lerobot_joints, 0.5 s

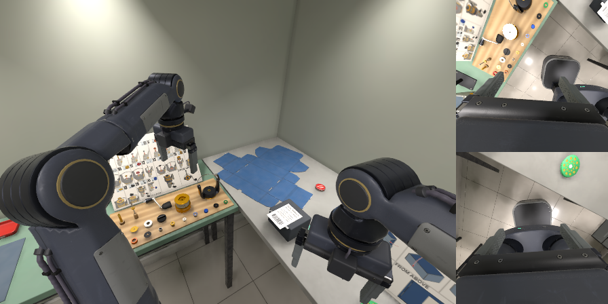R joints -43 13 6 95 -14 87 52, 308 -16 296, 0 0 -100, 0 -100 0, 110. L joints 13 7 -3 68 -19 99 -20, 390 432 344, 0 0 -100, 0 -100 0, 110. Torso joints 439. Base. Head 31 32. Camera 48 48 694, 72 44 -54, 52 -86 0
{"right_j1.pos": -43.5, "right_j2.pos": 13.5, "right_j3.pos": 6.1, "right_j4.pos": 95.5, "right_j5.pos": -14.3, "right_j6.pos": 86.9, "right_j7.pos": 52.4, "right_grip.pos": 100, "left_j1.pos": 13.0, "left_j2.pos": 6.8, "left_j3.pos": -3.2, "left_j4.pos": 68.4, "left_j5.pos": -19.0, "left_j6.pos": 98.6, "left_j7.pos": -20.1, "left_grip.pos": 100, "t1.pos": 438.8, "forward.pos": 0.0, "left.pos": 0.0, "turn_left.pos": 0.0, "pan.pos": 31.2, "tilt.pos": 32.3}

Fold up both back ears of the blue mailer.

{"right_j1.pos": -43.5, "right_j2.pos": 13.5, "right_j3.pos": 6.1, "right_j4.pos": 95.4, "right_j5.pos": -14.3, "right_j6.pos": 87.0, "right_j7.pos": 52.3, "right_grip.pos": 100, "left_j1.pos": 13.0, "left_j2.pos": 6.9, "left_j3.pos": -3.2, "left_j4.pos": 68.3, "left_j5.pos": -19.0, "left_j6.pos": 98.6, "left_j7.pos": -20.1, "left_grip.pos": 100, "t1.pos": 438.8, "forward.pos": 28.7, "left.pos": 30.0, "turn_left.pos": -3.1, "pan.pos": 31.2, "tilt.pos": 32.3}
